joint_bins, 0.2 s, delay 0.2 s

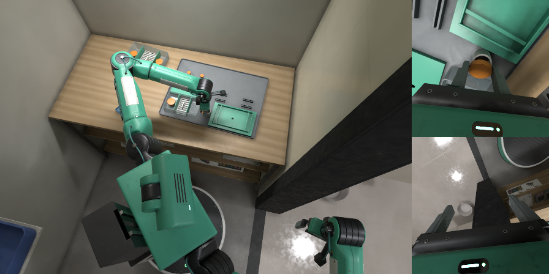R joints 139 66 -115 120 -64 99 -161, 433 -335 1092, 0 0 -100, -53 85 0, 110. L joints 109 79 -121 124 -95 77 13, 435 399 843, 1 0 -100, -53 -85 -1, 43. Torso joints 550. Base. Camera 111 -166 2014, 19 34 -92, 85 -52 -1

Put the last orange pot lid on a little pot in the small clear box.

128 128 128 128 128 128 128 255 134 127 120 128 128 126 128 76 129 128 128 128
